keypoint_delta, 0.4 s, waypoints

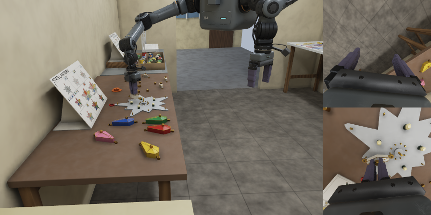R -190 474 1382, 0 100 0, 80 0 -60, 12. L 398 301 953, 0 100 0, -81 0 -59, 94. Base. Camera 545, -1 39 92, 100 4 0

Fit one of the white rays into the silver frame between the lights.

R500521500509500492491500506 L500500500 B500500500
